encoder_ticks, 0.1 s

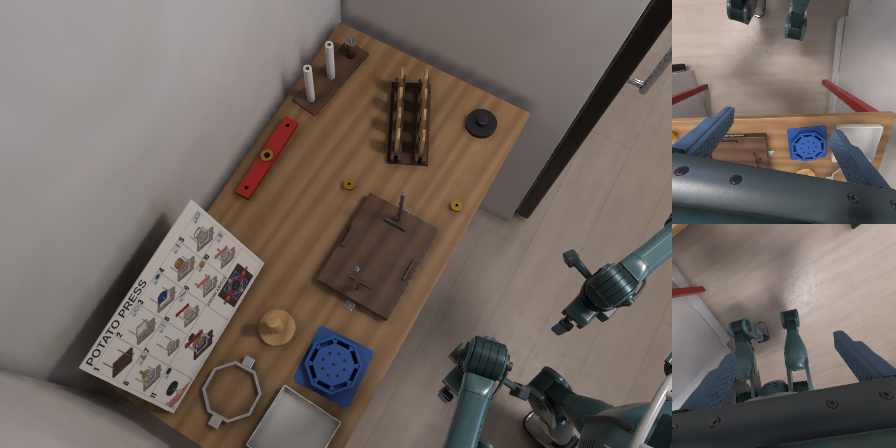R joints 115 44 -82 122 -61 101 -98, 321 -143 257, 0 0 -100, 0 -100 0, 110. L joints 133 34 -102 99 -53 98 -117, 394 130 320, 0 0 -100, 0 100 0, 110. Torso joints 338. Base. Camera 429 390 1607, 26 -22 -94, -69 -72 -3
3361,2550,1111,3432,1357,3198,931,110,3564,2436,887,3169,1443,3161,719,110,338,0,0,2048

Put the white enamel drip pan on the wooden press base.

3359,2550,1110,3430,1356,3198,928,110,3563,2434,886,3166,1442,3162,718,110,338,29,-17,2082
